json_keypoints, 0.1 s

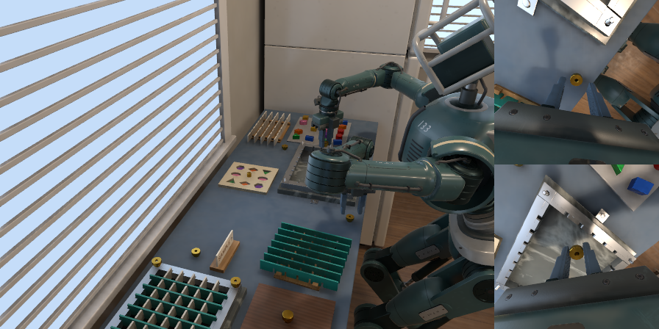R 412 -252 80, 1 0 -100, -63 -78 0, 24. L 274 83 44, 0 0 -100, -95 -31 0, 40. Base. Camera 234 1137 799, 28 -81 -51, -95 -32 -1
{"right": {"points": [411.3, -251.8, 200.4, 426.0, -235.1, 80.5, 398.4, -269.0, 80.3]}, "left": {"points": [273.8, 83.1, 163.5, 245.4, 74.0, 43.5, 302.1, 92.4, 43.5]}, "base": [0.0, 0.0, 0.000]}

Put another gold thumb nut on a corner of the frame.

{"right": {"points": [351.1, -272.8, 200.4, 356.1, -258.1, 80.4, 345.8, -286.9, 80.4]}, "left": {"points": [273.5, 83.0, 163.4, 245.2, 74.0, 43.4, 301.9, 92.4, 43.5]}}
